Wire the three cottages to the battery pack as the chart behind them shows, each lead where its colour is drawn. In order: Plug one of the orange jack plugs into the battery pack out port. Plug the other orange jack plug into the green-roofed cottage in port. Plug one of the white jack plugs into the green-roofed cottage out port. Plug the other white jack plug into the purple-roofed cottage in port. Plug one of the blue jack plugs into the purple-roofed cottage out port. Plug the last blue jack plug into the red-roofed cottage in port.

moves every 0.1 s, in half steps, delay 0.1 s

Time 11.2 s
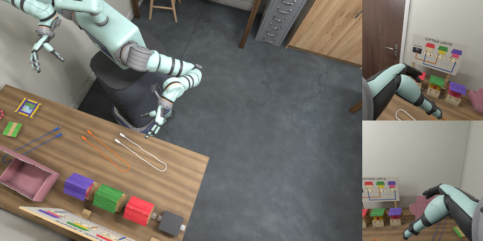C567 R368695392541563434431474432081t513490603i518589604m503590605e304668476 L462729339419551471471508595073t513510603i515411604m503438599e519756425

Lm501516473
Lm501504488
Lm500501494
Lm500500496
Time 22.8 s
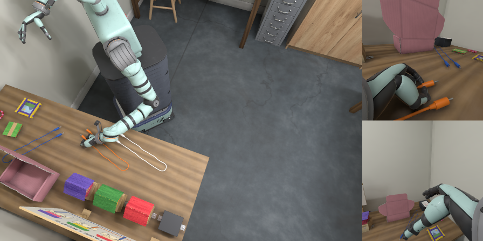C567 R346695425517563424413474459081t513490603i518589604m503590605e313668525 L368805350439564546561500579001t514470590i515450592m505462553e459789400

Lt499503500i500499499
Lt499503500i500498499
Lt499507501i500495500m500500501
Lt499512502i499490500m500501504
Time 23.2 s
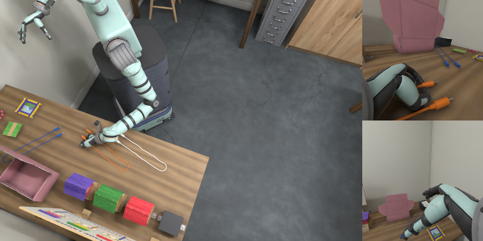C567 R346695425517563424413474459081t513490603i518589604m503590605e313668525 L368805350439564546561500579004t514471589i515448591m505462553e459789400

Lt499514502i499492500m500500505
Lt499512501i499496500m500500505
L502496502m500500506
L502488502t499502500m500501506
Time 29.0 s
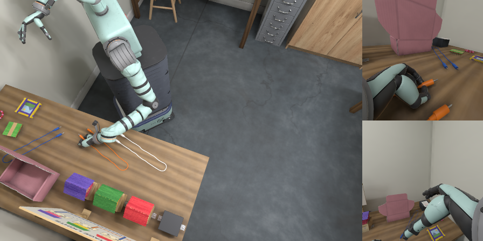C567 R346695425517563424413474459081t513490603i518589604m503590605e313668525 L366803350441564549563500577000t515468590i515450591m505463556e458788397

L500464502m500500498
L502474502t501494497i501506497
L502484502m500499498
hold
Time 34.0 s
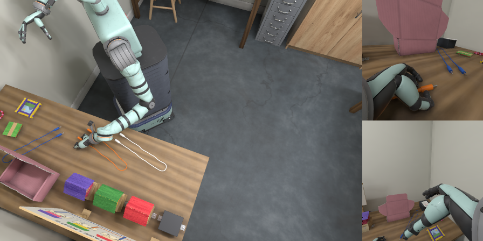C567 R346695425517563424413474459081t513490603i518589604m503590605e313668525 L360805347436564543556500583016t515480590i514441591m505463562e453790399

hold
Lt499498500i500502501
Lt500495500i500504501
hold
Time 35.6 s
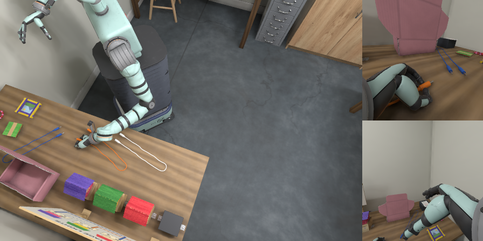C567 R346695425517563424413474459081t513490603i518589604m503590605e313668525 L360805348436564543556500583004t515474590i515451591m505463562e453790399

Lt501486493i502511493
Lt501486494i502512494
L502496504m500500497
L502490504
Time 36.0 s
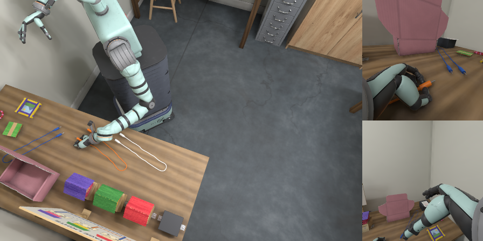C567 R346695425517563424413474459081t513490603i518589604m503590605e313668525 L360806348436565542556500583003t515473590i518453591m505462560e453790399

L500484502i500511492
L500480502t502491496i500508494m500500498
L502468502i500508494m501500498e497498496
L502460502m501500498e499498492
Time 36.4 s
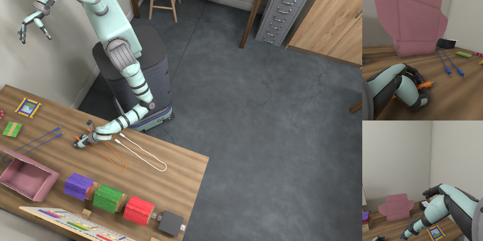C567 R346695425517563424413474459081t513490603i518589604m503590605e313668525 L360802348437564543556500583002t514471589i518452592m505462557e453790398

L500466502m500500498
L500474500t502496499i499505497m500500498
L500482500m500500498
L502492502m500500498
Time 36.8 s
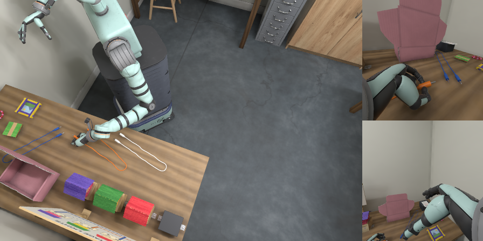C567 R346695425517563424413474459081t513490603i518589604m503590605e313668525 L360796348437564543556500583002t515471590i516452591m505462554e454789396

hold
hold
hold
L513498495500494500500t502492496i502508495
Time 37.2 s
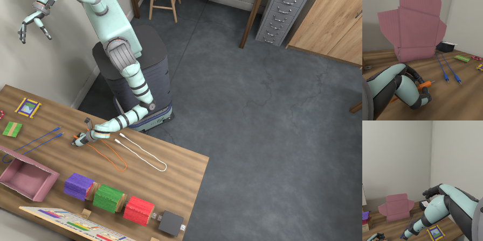C567 R346695425517563424413474459081t513490603i518589604m503590605e313668525 L360796348437564543556500583002t515472590i515452591m505462553e454789396

L530496488500488500500t502491496i502509495
L551496478500482498500t502490496i502510494
L570496468500476498500i501511494
L583496462500472498500t502489496i500512493e535494530
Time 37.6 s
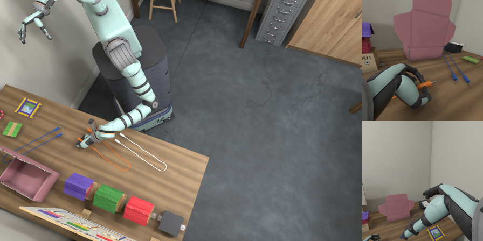C567 R346695425517563424413474459081t513490603i518589604m503590605e313668525 L368796343433565536546499589002t515471590i519452592m505462553e458788398

L590496457500468498500i498512492e532496532
L592496455500466496500t503487493i500514490e533494528
L594498455500466496500t503485492i501516489e529492526
L594496455500466496500t504483490i503517487e523492523
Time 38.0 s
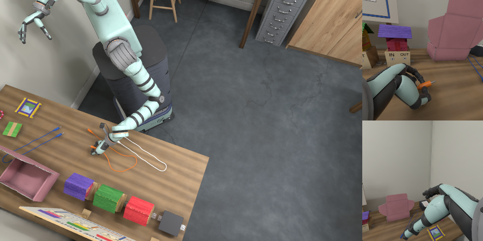C567 R346695425517563424413474459081t513490603i518589604m503590605e313668525 L388795332427566519523498597001t515471590i516452592m505462553e466787404

L594496455500466496500t504481489i504518486e520494519
L592496455500466496500t504479487i505520484e516494516
L592496455500466496500t503480488e513496512
L594496455500466498500
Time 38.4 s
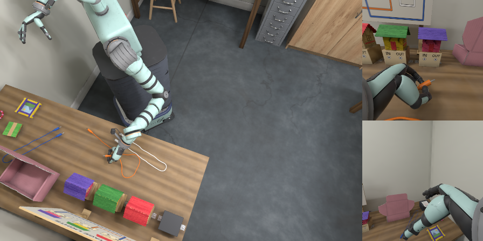C567 R346695425517563424413474459081t513490603i518589604m503590605e313668525 L409795321427568501498497600000t517470589i515452591m505462553e471785408

L594498455500466498500
L592496455500464496500
L590496455500464496500
L590496455500466496500
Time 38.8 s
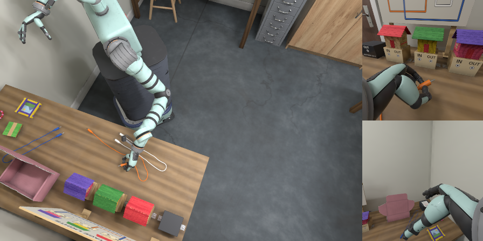C567 R346695425517563424413474459081t513490603i518589604m503590605e313668525 L430795310430569482472496596000t517470589i515452591m505462553e474783409

L592496455500466496500e494500483
L592496455500466496500
L590496453501464494500
L590494453501464494500
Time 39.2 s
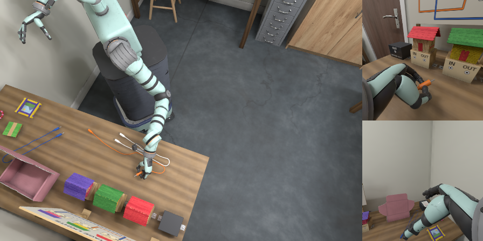C567 R346695425517563424413474459081t513490603i518589604m503590605e313668525 L451795298438571466448496586000t517470589i515452591m505462553e474782406

L590496455500466496500
L590496453500466496500
L590494453500464496500
L590494453500464496500
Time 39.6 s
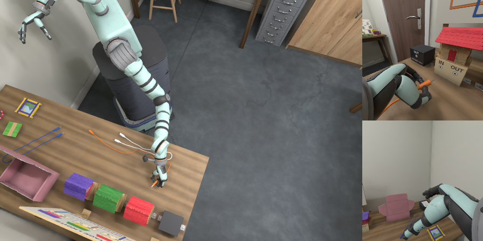C567 R346695425517563424413474459081t513490603i518589604m503590605e313668526 L471795287451573452428497569000t517470589i515452591m505462553e474780398

L588496452501464494500
L586496454501466494500
L580496457498468496500
L561498461498474496500
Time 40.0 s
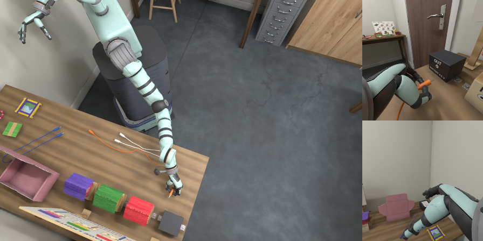C567 R346695425517563424413474459081t513490603i518589604m503590605e313668526 L491795276466574442413498549000t517470589i515452591m505462553e472775386

L539500462500482496500
L517502464500488498500
L500504468
L491506473
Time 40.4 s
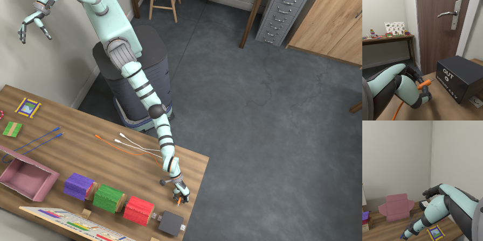C567 R346695425517563424413474459081t513490603i518589604m503590605e313668526 L499796267474575439408499539000t517470589i515452591m505462553e470768376

L492504479t501481489i505520483
L497500490
L498498498t500484492i504518486m500500499
Lt500489495i503514490
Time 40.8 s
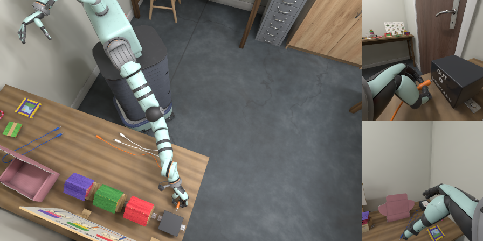C567 R346695425517563424413474459081t513490603i518589604m503590605e313668526 L497797263474575439408499538000t517470589i515452591m505462553e467764371

Lt500493498i502511493
hold
hold
hold
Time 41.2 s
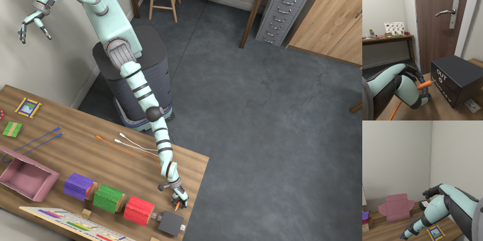C567 R346695425517563424413474459081t513490603i518589604m503590605e313668526 L497797262474575439408499538001t515471590i518452592m505462552e467764370

hold
L500494502502500498500t502491496i500511492
L498494498506500497500
L497496496513502495500
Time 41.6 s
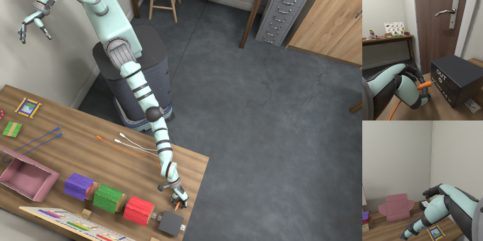C567 R346695425517563424413474459081t513490603i518589604m503590605e313668526 L497797262475576440408500538002t515471591i516453591m505462552e467764370

L497496496515502496500
L497496496513502495500t502489495m500500501
L497494496508502497500t502490496i502510494
L498494498
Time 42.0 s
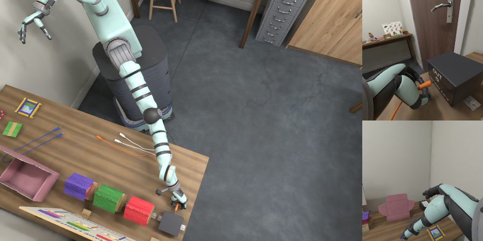C567 R346695425517563424413474459081t513490603i518589604m503590605e313668526 L496798261477582448408499540002t515472591i515453591m505462552e465759365

L498494498i502510493
L498496498
L498496496
L498496496
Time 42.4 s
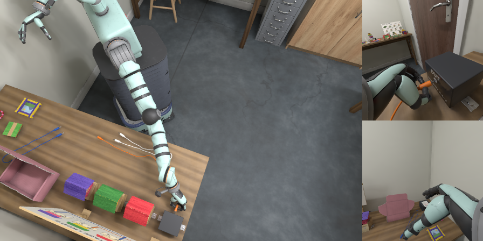C567 R346695425517563424413474459081t513490603i518589604m503590605e313668526 L496798259477583449408499540002t515472591i516453591m505462553e464757363

L498496498
Lt502488494i502512492
L498494500500500500500t503485493i503514491
Lt503483491i503516489
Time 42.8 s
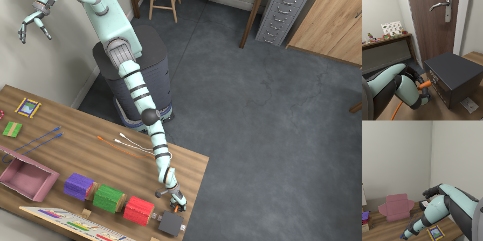C567 R346695425517563424413474459081t513490603i518589604m503590605e313668526 L496798259477583449408499540002t515472590i516453591m505462553e464755362

Lt504481490i504517487
Lt504480488i505519485
Lt504479487i505519484
hold
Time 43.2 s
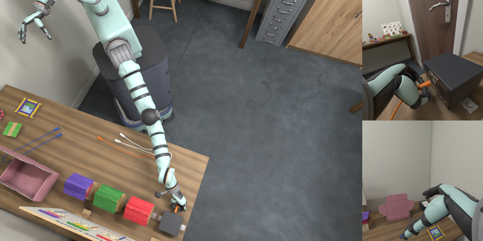C567 R346695425517563424413474459081t513490603i518589604m503590605e313668526 L496798259477583449408499540001t515471590i516453591m505462553e464755362

L498496500t504479488
L496496498
L497494496
L497494496
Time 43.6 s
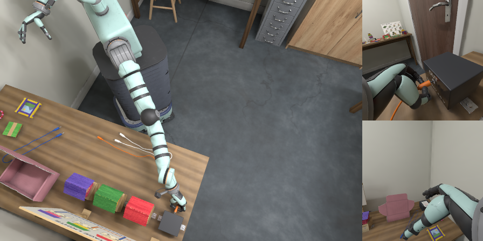C567 R346695425517563424413474459081t513490603i518589604m503590605e313668526 L495798258477583449408499540001t515470590i516453591m505462553e463754361

L497496496
L497494494
L495494491
L493494489
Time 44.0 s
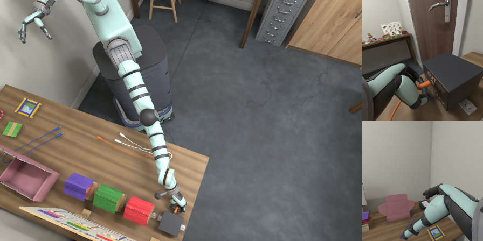C567 R346695425517563424413474459081t513490603i518589604m503590605e313668526 L495798257477583449408499540001t514470590i516453591m505462553e462752360

L494494487
L492494487t504479486i504519486
L491492489
L493492491500500500500
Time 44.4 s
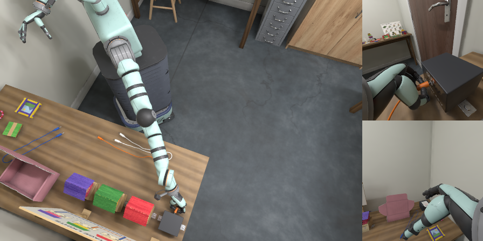C567 R346695426517562424413473459081t513490603i518589604m503590605e313668525 L495798256477583449408499540000t512470589i516453590m505462553e460746356

hold
Lt506480489
L495494495
L496494500
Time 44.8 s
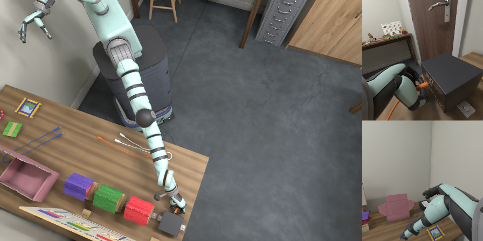C567 R346695426517562424413474459081t513490603i518589604m503590605e313668525 L495798256477583449408499539000t510470588i516453590m505462553e459745356

L496494502
L498496502
hold
L496494502
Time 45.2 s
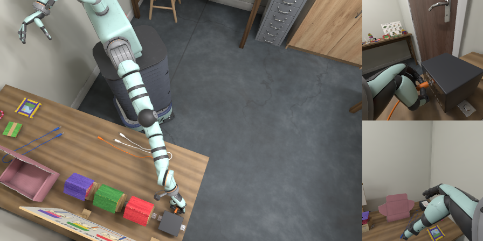C567 R346695425517563424413474459081t513490603i518589604m503590605e313668525 L495798256477583449408499539000t511470589i516453591m505462553e461750358

hold
hold
hold
hold
L497496496
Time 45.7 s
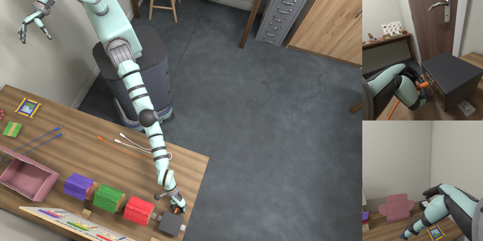C567 R346695425517563424413474459081t513490603i518589604m503590605e313668526 L495798257477583449408499539000t511470589i516453591m505462553e461751359

L495494493t505483491i503517488
Lt505484492i503516490
Lt504488495i502512493
Lt502496498i501505498
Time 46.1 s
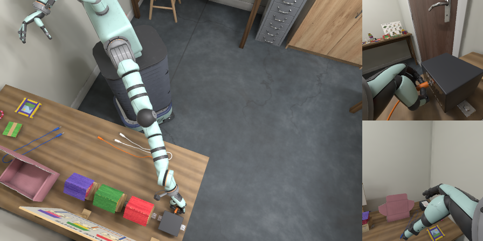C567 R346695425517563424413474459081t513490603i518589604m503590605e313668526 L495798256477583449408499539000t511470589i516453591m505462553e460748357

Lt501500500i500499500
Lt501501500
Lt500501500i499498500
L500496502t500502500i500498500
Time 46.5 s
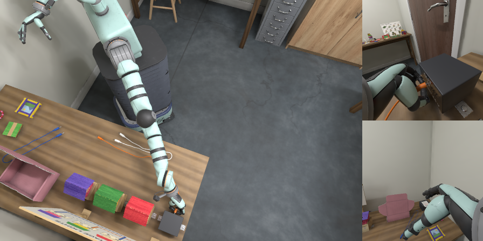C567 R346695425517563424413474459081t513490603i518589604m503590605e313668525 L494798255477583449408499540003t511472589i516451591m505462553e460747357

Lt500503500i500497500
Lt500503500
hold
L501496506498500502500t501500500i500498500m500501502
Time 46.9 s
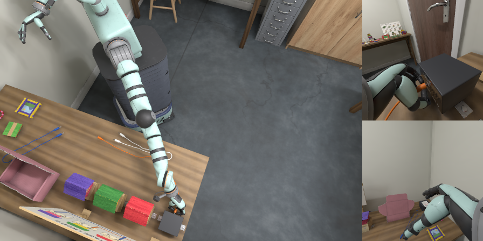C567 R346695425517563424413474459081t513490603i518589604m503590605e313668526 L494798255477583449408499540008t511476589i516448591m505462553e460746356

L501496510494498501500t502499501i499498500m500501505
L504496519490496503500t503499501m500502506
L507496523485494504500m500501506
L509498525483494506500m500500504
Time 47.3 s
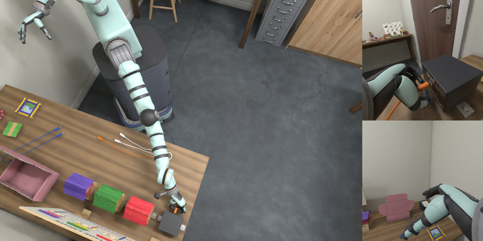C567 R346695425517563424413474459081t513490603i518589604m503590605e313668526 L495798257477580444407499538008t513475590i515446591m505464558e463754361

L509498525485494506500
L508496519487496505500
L505498513492498503500m500500501
L501498508
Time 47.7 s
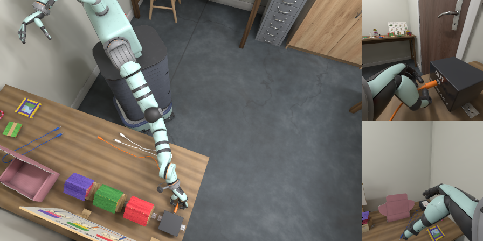C567 R346695425517563424413474459081t513490603i518589604m503590605e313668526 L497797261476573435406500534008t514475590i515446591m505463561e466764369

Lm500500501
hold
Lt501498500i500502500m500500501
Lt501496500i501505500
hold
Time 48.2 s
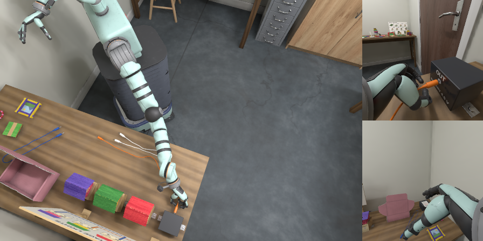C567 R346695425517563424413474459081t513490603i518589604m503590605e313668526 L497798261476572435406499534007t514474590i515447591m505464562e466765370

Li500505500
Lt500498500i500505500
Lt500503500i500505500
Li501505500
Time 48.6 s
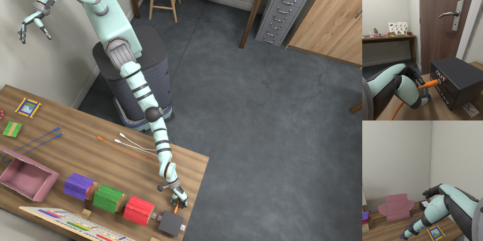C567 R346695425517563424413474459081t513490603i518589604m503590605e313668526 L497798261476572435406499534000t515471590i515453592m505464562e466765370

Li501505499
Li501505499
hold
Li500502499
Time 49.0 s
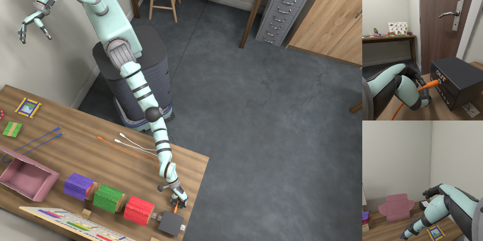C567 R346695425517563424413474459081t513490603i518589604m503590605e313668526 L497798261476572435406499534002t515475590i516457592m505464562e466765370

Lt500494498i500504497m500500499
Lt501489495i502509493m500500497
Lt501487494i502510493
L500494502t501492497i502508496m500500497
L500494500t500494498i501506496m500500497
L498496496t501493498i502508496
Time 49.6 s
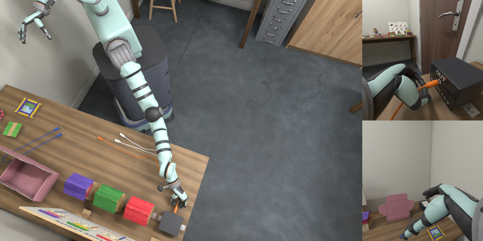C567 R346695425517563424413474459081t513490603i518589604m503590605e313668526 L497798261476572435406499534000t515472589i516458591m505463559e466765370

L495496493498500500500t501491496i502509494m500500497
L493496491t501489495i502510493
L493496491t501488495i502511493m500500497
L493496489t502487494i503512492
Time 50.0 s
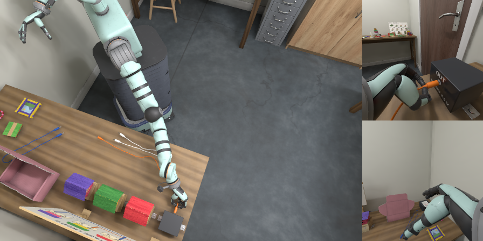C567 R346695425517563424413474459081t513490603i518589604m503590605e313668526 L497798261476572434406500534000t515472590i516458591m506463556e466764369

L492496487t502485493i503513491m500500498
L490496487m500499498
L491496489t502486493
L491494489
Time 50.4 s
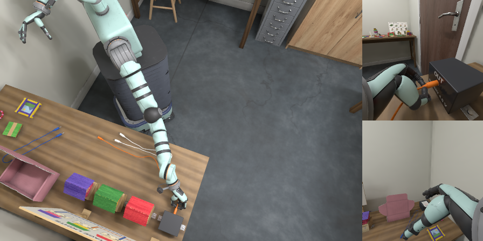C567 R346695425517563424413474459081t513490603i518589604m503590605e313668525 L497798260476572434406500534000t514471589i516458590m506463553e465762368

L493494493
L494494497
L496494500
L496494502
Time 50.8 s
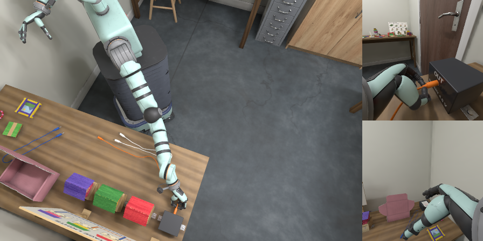C567 R346695425517563424413474459081t513490603i518589604m503590605e313668525 L497798260476572434406500534000t514471589i516458590m506462553e465762368

L496494502
hold
hold
Lt502488494i503511492m500500501
Lt501496498i500500497m500500503
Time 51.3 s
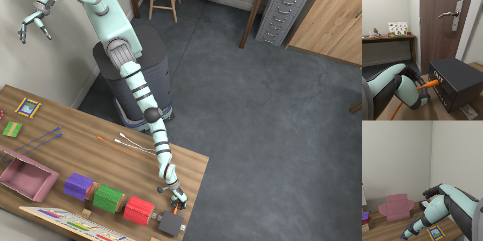C567 R346695425517563424413474459081t513490603i518589604m503590605e313668526 L497798260476572434406500534000t514471590i516458591m506462553e465763368

Lt500506502i498487501m500501507
Lt500509501i498483501m500501508
Lt500511501i498483501
Li499491500m499500505
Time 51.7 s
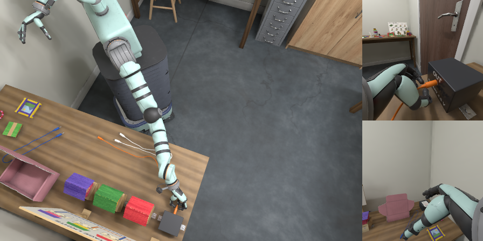C567 R346695425517563424413474459081t513490603i518589604m503590605e313668526 L496797259476572434406500534010t514477591i515445591m506464560e465763368

Lt500503500i500497500
Li500501500
hold
hold
L501490506
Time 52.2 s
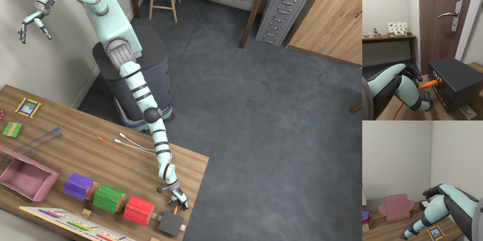C567 R346695425517563424413474459081t513490603i518589604m503590605e313668526 L496797259476572434406500534017t514481590i514440591m505464563e465763368

L504480515
L509468527m501500500
L515454542m501500499
L503450557500506502500m500500499
